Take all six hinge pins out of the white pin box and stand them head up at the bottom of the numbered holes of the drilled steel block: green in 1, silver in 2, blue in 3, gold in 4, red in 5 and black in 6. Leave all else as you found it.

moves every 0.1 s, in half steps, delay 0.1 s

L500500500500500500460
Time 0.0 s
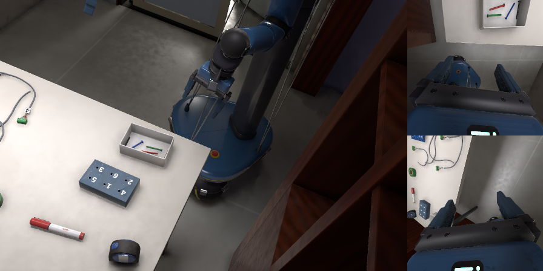C551 R432673507468587462484535592094e515649570 L525691431477597493414483548094e584657497

L489500498502490496460
L471502496503476491460
L450506490502458484500
L431512484500444478460
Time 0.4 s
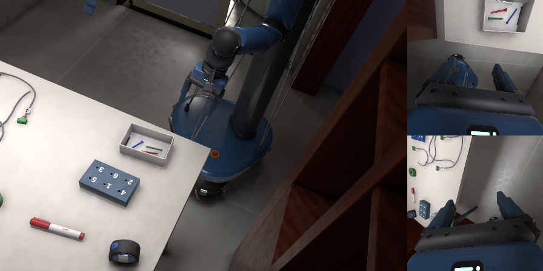C551 R432673507468587462484535592094e515649570 L521691431483598492408487536076e582657494

L416520479493432476460
L409526477484426477460
L411530478474428484472
L420532482468434488500
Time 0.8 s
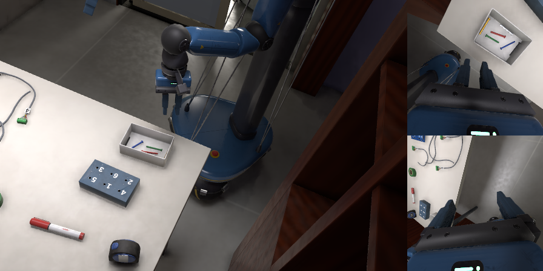C551 R432673507468587462484535592094e515649570 L502697426508598481401505485018e566657480

L438532486468448495500
L456526491473462499500
L475516495482476502500
L492506498
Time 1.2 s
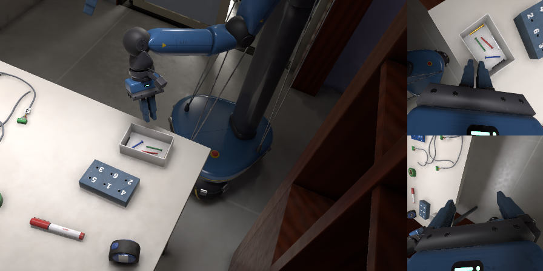C551 R432674507468587462484535592094e515649570 L489703423522591465414502449012e550653476

L500502500
hold
L500500500500500500500
L500498500498488508500
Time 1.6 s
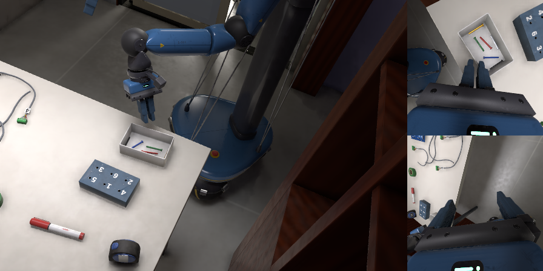C551 R432673507468587462484535592094e515649570 L489704423522591464415500448012e549653476

L499494498497468521500
L497494492499448534500
L494496485500430543500
L493500478502420547500
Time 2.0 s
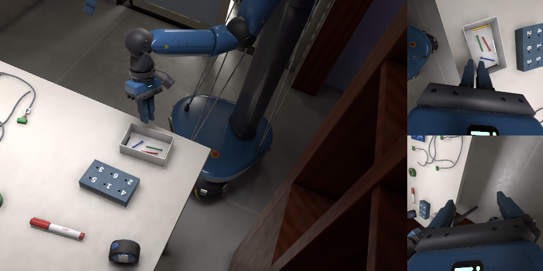C551 R432674507468587462484535592094e515649570 L488703422516593467430487430012e551653475

L488504475504416548500
L487506473507414546500
L487508473510414547500
L489510476510416544500
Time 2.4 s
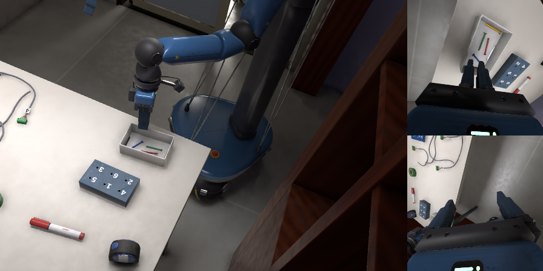C551 R432673507468587462484535592094e515649570 L485704416497597477503477403012e554654473

L492512481512420540500
L497510488514432534500
L499506496513448527500
L499502498508468516500
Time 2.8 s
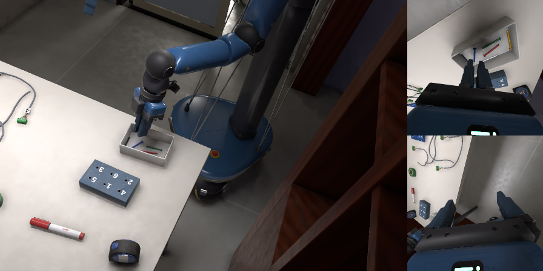C551 R432673507468587462484535592094e515649570 L484706413481596480560495420012e557654473

L500502500502488506500
hold
hold
L500502500
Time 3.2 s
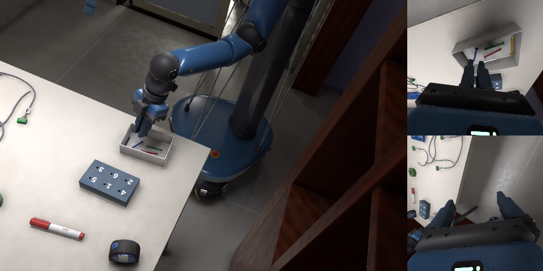C551 R432673507468587462484535592094e515649570 L484707412478596480567500426012e559655474

L500522500
L500542500
L500546500
L500540500
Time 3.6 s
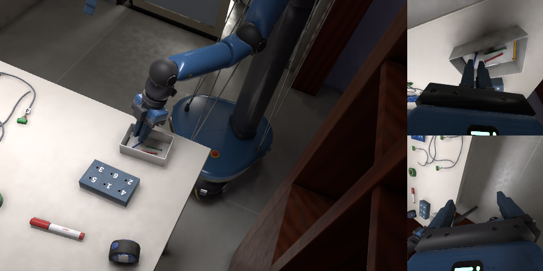C551 R432673507468587462484535592094e515649570 L483712412479596480567500426012e559655473

L500528500
L501518502
L501508502
hold
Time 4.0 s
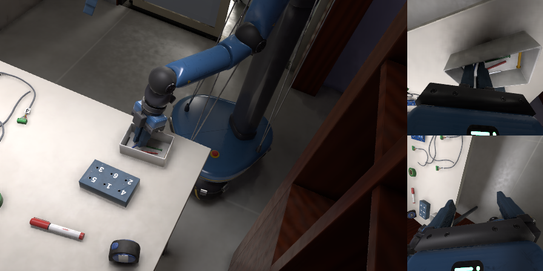C551 R432673507468587462484535592094e515649570 L483719412479596480567500426012e559655473

L500500500
hold
L500500500500500500497
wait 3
L500498500500500500497
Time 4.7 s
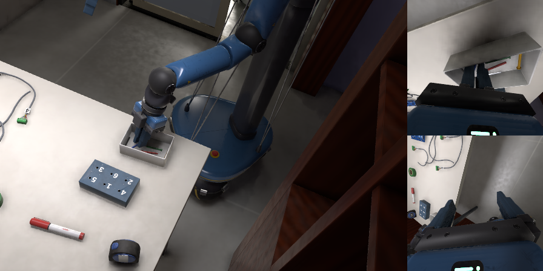C551 R432673507468587462484535592094e515649570 L483719412478596480567500426009e559655473

hold
hold
L500500500500500500497
hold
hold
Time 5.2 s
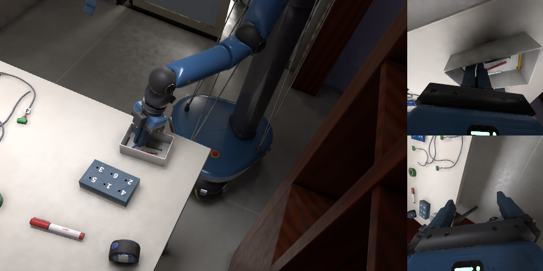C551 R432673507468587462484535592094e515649570 L483719412479596480567500426008e559655473

L500474500
L499446498501498502500
L492428491507480510500
L480420482513458520500
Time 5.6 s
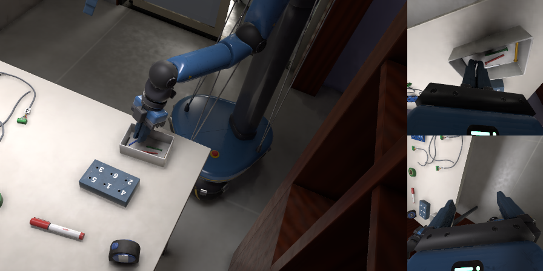C551 R432673507468587462484535592094e515649570 L483711412477595481569502428008e559655473

L469434472522438529500
L462454465530424533500
L462466461532418534500
L463474462535420534500
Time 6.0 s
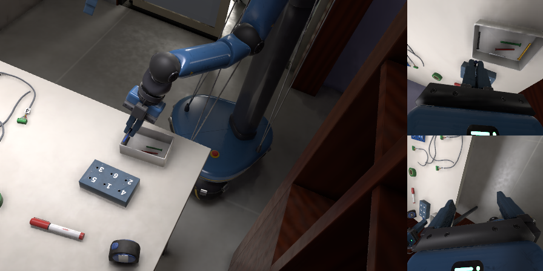C551 R432673507468587462484535592094e515649570 L476698405465592483592529473008e556653469

L462482465536420536500
L463486467538420535500
L465488466542422534500
L464492464543422536500
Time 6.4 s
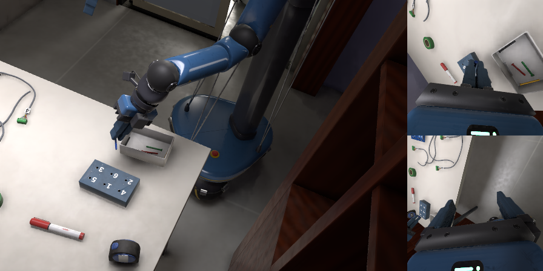C551 R432673507468587462484535592094e515649570 L467694398452586484576550540008e553651464

L464498464545424535500
L465500466548426535500
L467504465550426534500
L469510468550428534500
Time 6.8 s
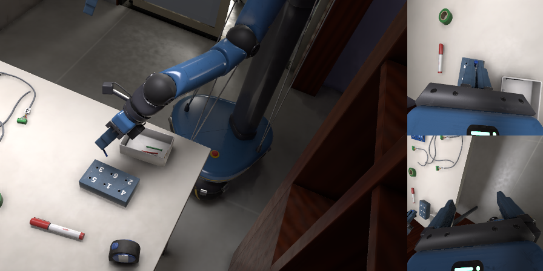C551 R432673507468587462484535592094e515649570 L459694389440578482524539589008e550649459

L471518471548434532500
L476526475545444530500
L489534483529462521500
L500538493515478512500
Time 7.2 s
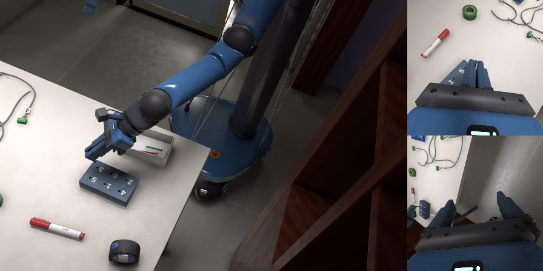C551 R432673507468587462484535592094e515649570 L453698384432570479478508597008e547646455

L503524501
L501506502
hold
L501500502500500500500
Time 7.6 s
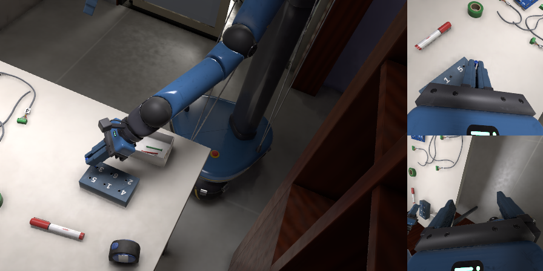C551 R432673507468587462484535592094e515649570 L453703383431568477468500595008e547646454

hold
L503504501
L506508501
L506510501
L504508502
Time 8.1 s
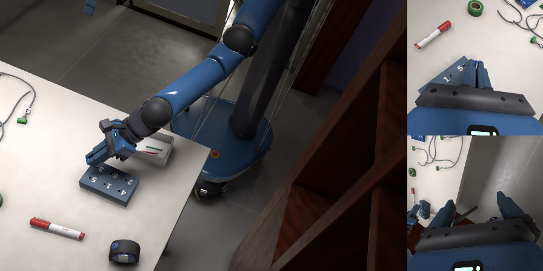C551 R432673507468587462484535592094e515649570 L454704383431568477468500595008e547646454

L505502504499500496500
L508500504503500491500
L512496504506500484500
L518496505507500478500
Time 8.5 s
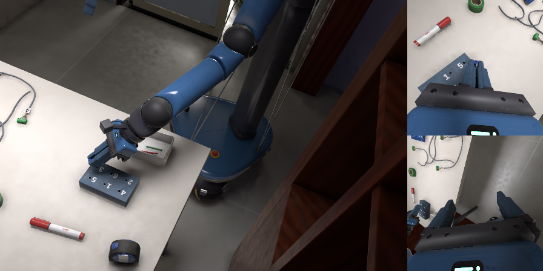C551 R432673507468587462484535592094e515649570 L455705384433571477468500595008e547646455

L519498507508500476500
L518498505508500476500
L509498503504500485500
hold
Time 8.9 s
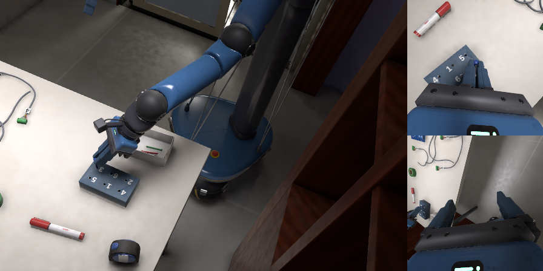C551 R432673507468587462484535592094e515649570 L459705385447583481468501595008e544644453

hold
hold
L500506500
L500516500
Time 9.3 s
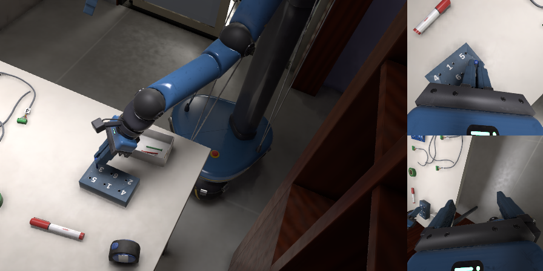C551 R432673507468587462484535592094e515649570 L459705385449584482468501595008e544644453

L500520500
L500516500
L500512500
L500510500
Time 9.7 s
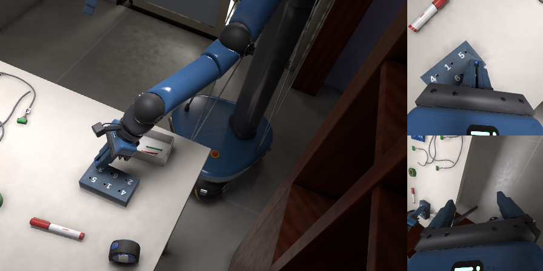C551 R432673507468587462484535592094e515649570 L459709385449584482468501595008e543644452

hold
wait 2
L501502502502500499504
hold
hold
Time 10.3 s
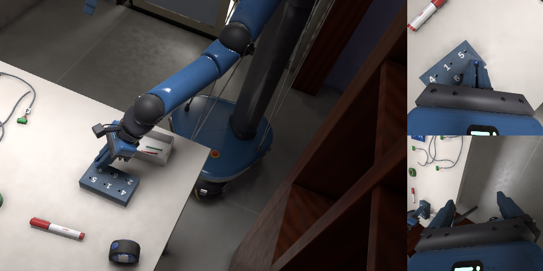C551 R432673507468587462484535592094e515649570 L459710385449584482468501595008e543643452

L500502500500500500500
hold
hold
hold
L511480505500502500500
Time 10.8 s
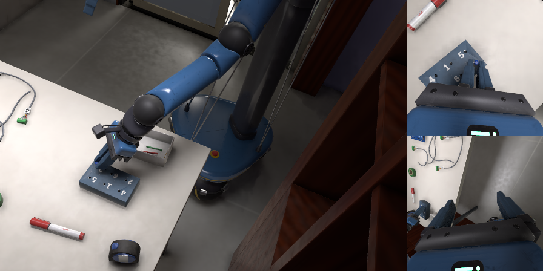C551 R432673507468587462484535592094e515649570 L459710385449584482468500595012e543643452

L523462513501504497500
L548462528502510492500
L570472542501518487500
L584484549502522484500
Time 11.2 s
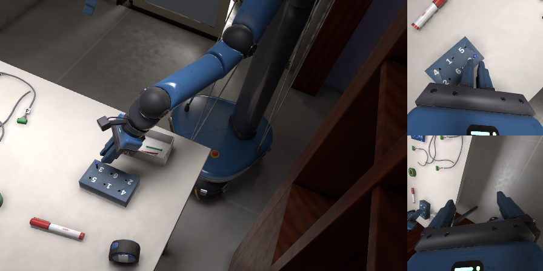C551 R432674507468587462484535592094e515649570 L465704388450585485472501596012e548647456

L588494552502524482500
L582502551504524481500
L575508543505524482500
L556516532505524482500
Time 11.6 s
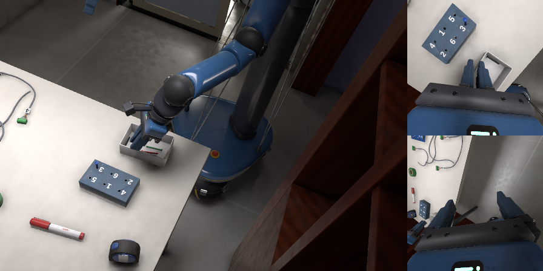C551 R432673507468587462484535592094e515649570 L483702399460591493489503599012e558653464

L536520521504522485500
L519512511503514491500
hold
L500500500
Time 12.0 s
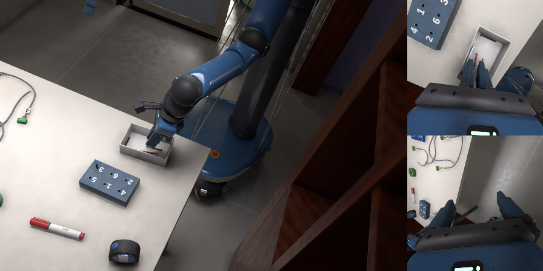C551 R432673507468587462484535592094e515649570 L492705404468595501504500600012e560654466

hold
L498500501500500500488
L492508503
L485518503
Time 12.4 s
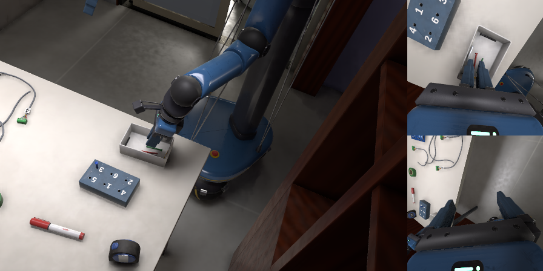C551 R432673507468587462484535592094e515649570 L492705404469595501505500600012e560654466

L482522505
L482522505
L482528502
L486536500
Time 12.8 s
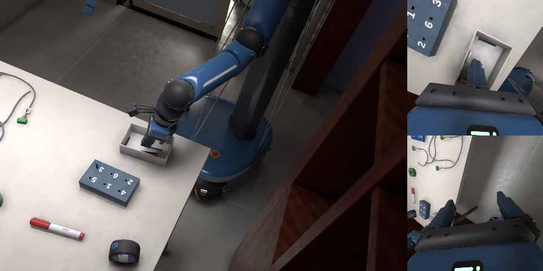C551 R432673507468587462484535592094e515649570 L488710405469595501505500600000e558653465

L492532498
L498524497
L499516498
L500510500
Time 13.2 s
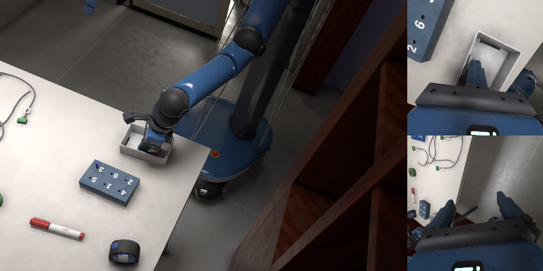C551 R432673507468587462484535592094e515649570 L486717405469595502505500600000e556652464

L501504504
L502504511
L503504515
L501502516
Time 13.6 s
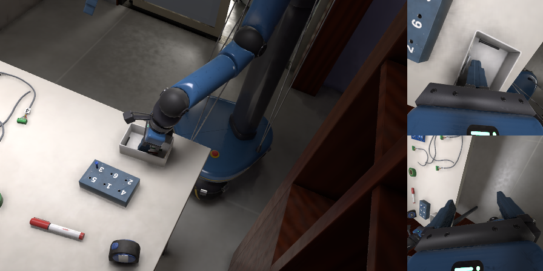C551 R432673507468587462484535592094e515649570 L486718406469595501505500600000e557652464

L501496512
L500488507
L496480512500504500500
L492482524500508500500
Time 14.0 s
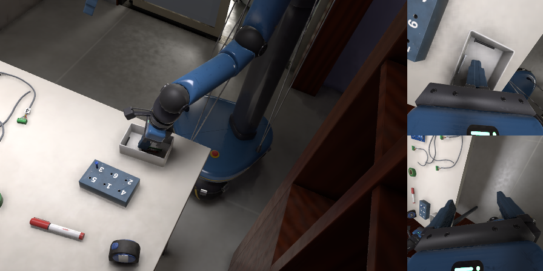C551 R432674507468587462484535592094e515649570 L486716408469595501505500600000e558653466

L490488528500510500500
L491492523500510500500
L495496511
L499500503
